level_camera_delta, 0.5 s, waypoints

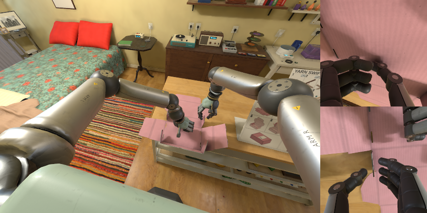R 289 624 455, -5 99 -14, -97 -2 26, 24, tips 0 -23 145, 23 19 146, 0 19 146, -23 19 146. L 159 689 407, 35 92 17, -90 27 35, 0, tips 0 -1 144, 23 -11 108, 0 -12 108, -23 -11 108. Base. Head 15 49. Camera 1527, 0 76 65, 100 0 0

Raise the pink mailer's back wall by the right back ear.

R501512501500500500499t500502500i500500500m500501500r500500500 L496512500500500502516t500524509i500500500m500500500r500500500 B500500500
